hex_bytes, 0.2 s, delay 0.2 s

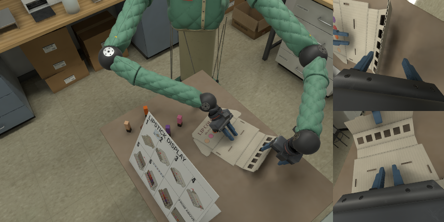R 231 1055 613, 57 67 -48, -64 0 -77, 22. L 376 1028 493, -28 93 22, 72 36 -60, 80. Base. Camera 1931, -6 80 59, 100 8 0

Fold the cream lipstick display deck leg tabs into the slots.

78B7FF85A800800800CDB8097208A697F8027FC531800800800
